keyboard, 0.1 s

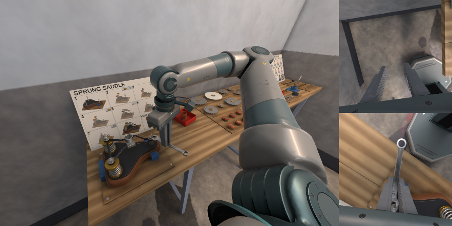R -14 380 342, 0 100 0, -56 0 -83, 13. L -520 303 123, 0 100 0, 86 0 51, 44. Base. Head -38 35. Camera 487, 0 57 82, 100 0 0

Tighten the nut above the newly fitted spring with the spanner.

R> a2 r8 s1 q2 x13
